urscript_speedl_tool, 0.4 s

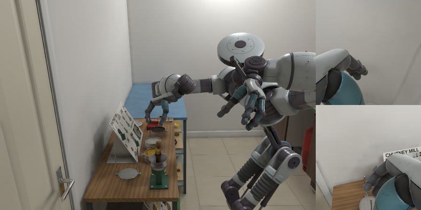R -33 546 1297, -27 83 -48, -86 2 51, 50, tips 21 22 153, 34 93 155, 9 93 155. L 237 342 824, -66 66 -35, -34 16 93, 119, tips 21 14 152, 30 -130 154, 6 -130 154. Base. Camera 1683, -1 33 94, 100 3 0

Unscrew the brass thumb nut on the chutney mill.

speedl(in_tool([0.003, -0.031, 0.082, -0.02, -0.43, -0.05]), a=5) # right
rq_move(176) # right
set_thumb([0.000, 0.017, -0.002]) # right
set_index([-0.002, -0.020, -0.003]) # right
set_middle([0.000, -0.017, -0.003]) # right
speedl(in_tool([0.000, 0.000, 0.000, 0.00, 0.00, 0.00]), a=5) # left
rq_move(0) # left
set_thumb([0.000, 0.000, 0.000]) # left
set_index([0.000, 0.000, 0.000]) # left
set_middle([0.000, 0.000, 0.000]) # left
set_base([0.000, 0.000, 0.000])
